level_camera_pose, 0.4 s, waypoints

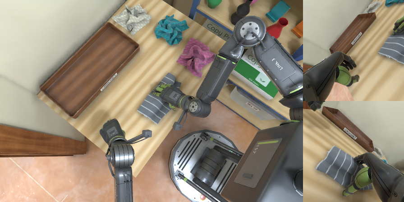R 68 909 237, -12 99 10, -76 -15 63, 96, tips 15 -12 123, 21 106 124, 4 106 126, -13 107 122, -28 104 102. L -125 843 92, 0 100 -1, 53 -1 -85, 26, tips 15 -26 125, 21 -67 125, 4 -68 125, -12 -68 122, -28 -69 110. Base. Camera 933, 1 97 25, 100 -1 0
R517727309488599510424485563096t500500500i500500500m500500500r500500500l500500500 L469711273500600499553499415026t500500500i500500500m500500500r500500500l500500500 B500500500

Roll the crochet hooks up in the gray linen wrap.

R517724310490599508423487563096t500501500i500498501m500499500r500498500 Lt500499500
